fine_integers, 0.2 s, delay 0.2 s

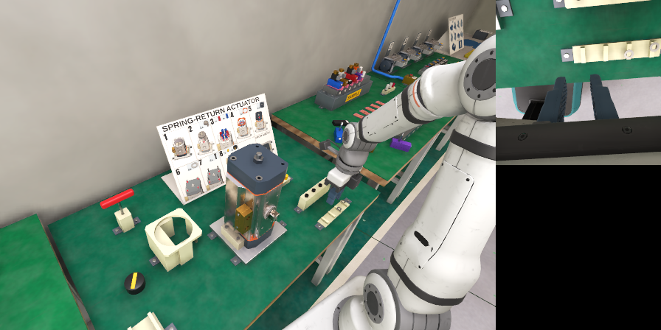R 360 -173 868, 0 1 -100, 18 -98 -1, 26. Base. Camera 59 390 1451, 61 -46 -65, -54 -84 8
36038,-17316,86809,-31215,-2793,16,2593,0,0,0

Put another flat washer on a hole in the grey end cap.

37030,-24299,80750,-31286,-2804,5,2593,2,0,0
